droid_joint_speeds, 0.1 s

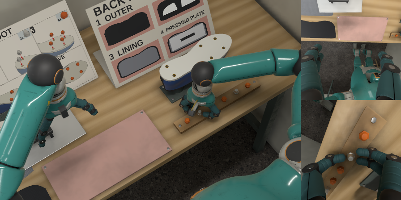R joints 89 68 -64 116 85 -88 33, 457 -195 17, 0 0 -100, 82 57 0, 22, tips 0 -20 129, 12 19 130, -12 19 130. L joints 137 74 -69 93 -61 115 -32, 455 224 357, 0 0 -100, 0 -100 0, 126, tips 0 75 145, 12 -74 147, -12 -74 147. Torso joints 393. Base. Camera -151 303 1386, 46 -24 -85, -52 -86 -4

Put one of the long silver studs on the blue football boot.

[0.00, 0.00, 0.00, 0.00, 0.00, 0.00, 0.00, 0.85, 0.000, 0.024, 0.000, 0.000, -0.026, 0.000, 0.000, -0.026, 0.000, 0.00, 0.00, 0.00, 0.00, 0.00, 0.00, 0.00, 0.00, 0.000, 0.000, 0.000, 0.000, 0.000, 0.000, 0.000, 0.000, 0.000, 0.000, 0.000, 0.000, 0.00]
